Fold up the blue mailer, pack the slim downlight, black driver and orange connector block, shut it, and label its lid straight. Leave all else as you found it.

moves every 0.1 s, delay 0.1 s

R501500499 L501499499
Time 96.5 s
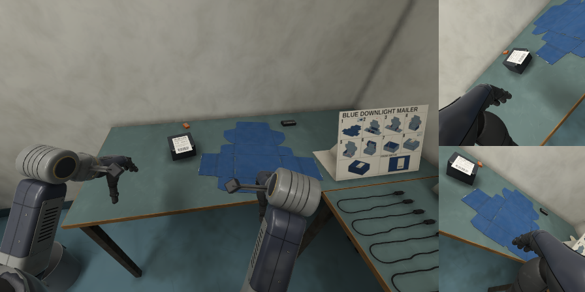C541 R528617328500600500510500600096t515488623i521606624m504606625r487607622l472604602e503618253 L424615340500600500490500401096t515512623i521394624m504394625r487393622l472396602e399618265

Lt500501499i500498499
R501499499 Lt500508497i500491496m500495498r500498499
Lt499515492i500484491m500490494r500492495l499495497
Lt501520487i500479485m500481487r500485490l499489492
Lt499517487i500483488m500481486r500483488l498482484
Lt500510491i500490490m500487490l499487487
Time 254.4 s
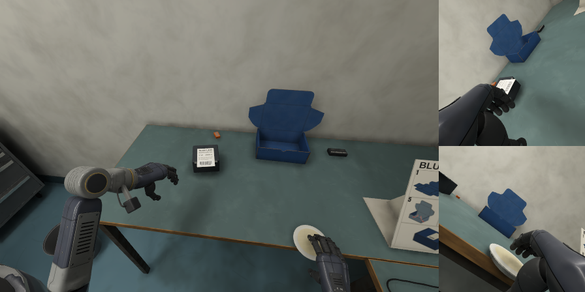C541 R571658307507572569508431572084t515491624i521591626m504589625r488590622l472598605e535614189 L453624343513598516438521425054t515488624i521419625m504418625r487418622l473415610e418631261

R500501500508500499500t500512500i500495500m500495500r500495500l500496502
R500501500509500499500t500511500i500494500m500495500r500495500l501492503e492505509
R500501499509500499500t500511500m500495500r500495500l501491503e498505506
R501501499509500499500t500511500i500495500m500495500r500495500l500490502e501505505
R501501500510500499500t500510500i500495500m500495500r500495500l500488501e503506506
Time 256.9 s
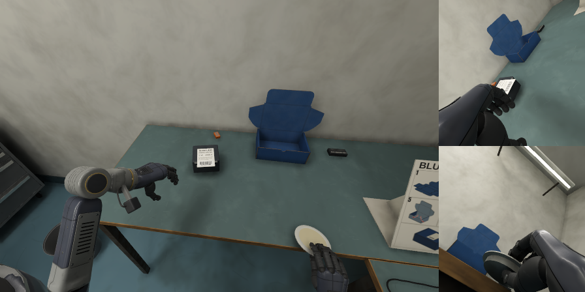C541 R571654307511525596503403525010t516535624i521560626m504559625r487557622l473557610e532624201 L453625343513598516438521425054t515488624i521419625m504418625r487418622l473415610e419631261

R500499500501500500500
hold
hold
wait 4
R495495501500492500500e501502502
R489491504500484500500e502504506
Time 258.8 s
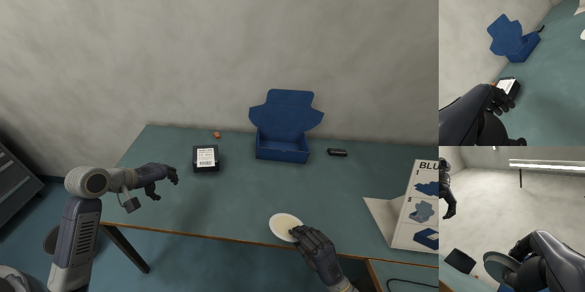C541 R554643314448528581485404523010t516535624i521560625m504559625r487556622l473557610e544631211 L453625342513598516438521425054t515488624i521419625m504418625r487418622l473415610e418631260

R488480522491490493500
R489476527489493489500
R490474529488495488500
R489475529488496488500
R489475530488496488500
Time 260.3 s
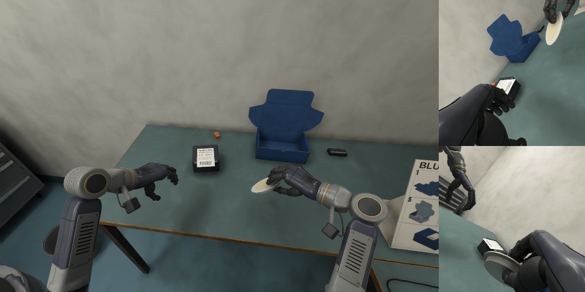C541 R540620344452577542443436551010t515534624i521560625m504559625r488556621l473557610e549636255 L453624342513598516438521425054t515488624i521419625m504418625r487418622l473415610e419631260

B514494500
B524489500
B533484500
B542481499
Rt498519493m500495497r500497499 B548478499
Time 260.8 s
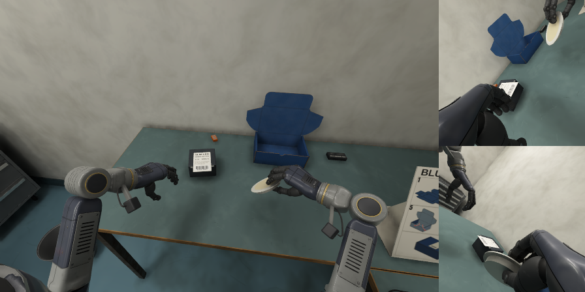C541 R541620344452577543443436551010t515534624i521560625m504559625r488556621l473557610e550636256 L454624343514598516438521425054t515488624i521419625m504418625r487418622l473415610e419631261

B552476499
B555475500
B557475500
B557474499
B555475499
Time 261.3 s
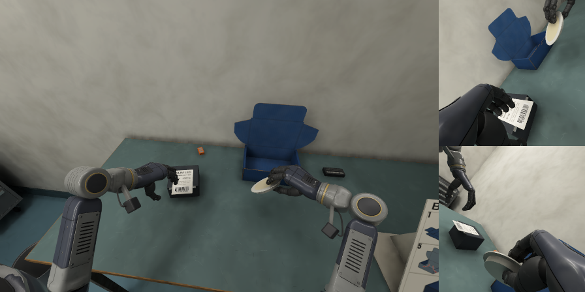C541 R540620344452577542443436551010t515534624i521560625m504558624r487556622l473557610e549636255 L453625342513598516438521425054t515488624i521419625m504418625r487418622l473415610e418631260

B552476499
B546479500
B539482500
B531486500
B523490499
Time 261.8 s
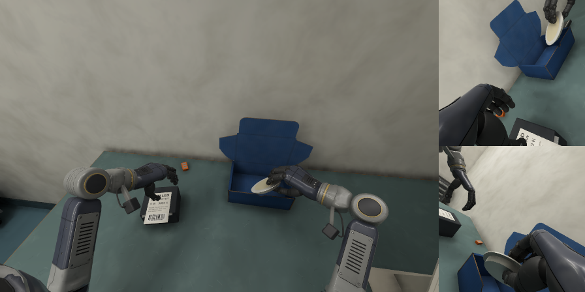C541 R540620343451577542443436551010t515534624i521560625m504558624r487556622l473557610e549636253 L453625342513598516438521425054t515488624i521419625m504418625r487418622l473415610e418631259

B513494499
hold
Rt498518494r501496498
hold
hold
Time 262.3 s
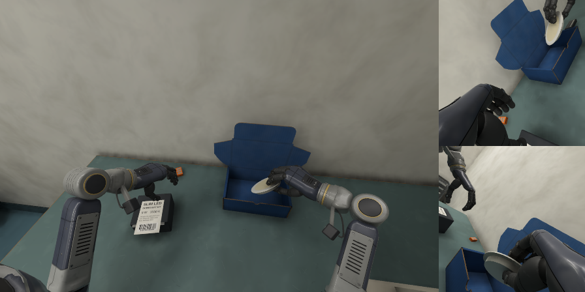C541 R540620343452577542443436551010t515534624i521560625m504558624r487556622l473557610e549636254 L453624342513598516438521425054t515488624i521419625m504418625r487418622l473415610e419631259

hold
hold
hold
hold
hold
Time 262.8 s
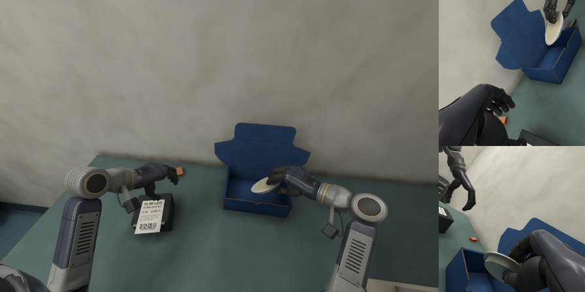C541 R540620343452577542443436551010t515534624i521559625m504558624r488556621l473557610e549636254 L453625342513598516438521425054t515488624i521419625m504418625r487418622l473415610e418631260

R500499499
R498502506500498500500
R491509522500493500500
R485517534501488500500
R481525536501484500500
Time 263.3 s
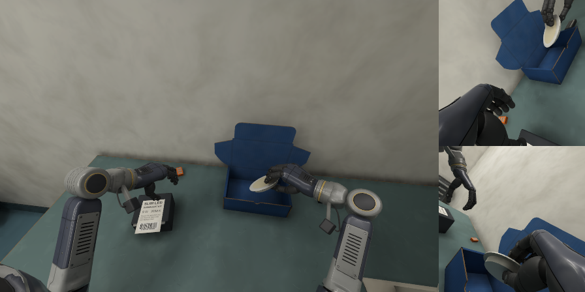C541 R538622348450577540440436548010t515534624i521559625m504558624r488556621l473557610e549635259 L453624342513598516438521425054t515488624i521419625m504418625r487418622l473415610e419631260

R481532530500485500500
R485539519500490500500
R490539509501495499500
R495527502
R499513499
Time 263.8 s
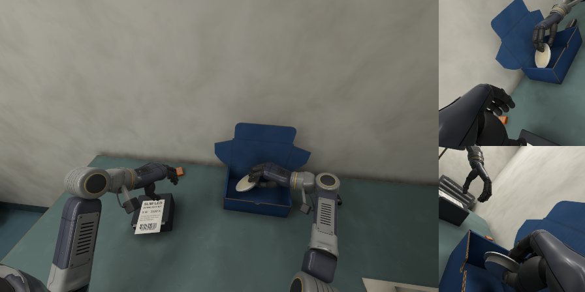C541 R529641361442577528431436533010t515534624i521559625m504558624r488556621l473557610e550630272 L453625342513598516438521425054t515488624i521419625m504418625r487418622l473415610e419631260

R501506498500501500500
R501504499t498512496i500492497m500497499r500498499
R500501500499500499500t500502500i500499500m500499500r500499500
R500499499499500498500t500499500i500501500m500501500r500501500l500501500
R503501497499500497500t500498500i500503500m500503500r500503500l500503500
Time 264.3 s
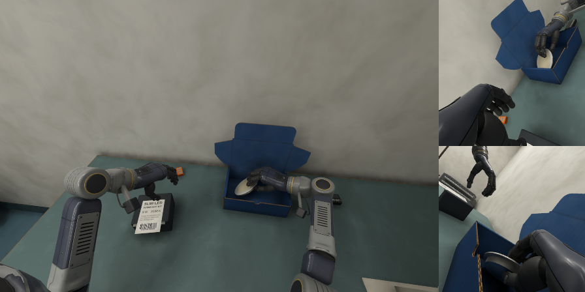C541 R529645362443577528431436534011t515533625i521559625m504559624r487557621l473557610e550631271 L453625342513598516438521425054t515488624i521419625m504418625r487418622l473415610e419631260

R506505496498500496500t500501500i500501500m500501500r500501500l500501500
R507507496497500495500t500500499i500501500m500501500r500501500l500502500
R506508497497500494500t500494499i500506500m500506500r500508500l500508500
R504509497497500493500t500484499i500515500m500515501r500513500l498518500
R502509497496500492500t500493500i500505500m500506501r500508500l500510500
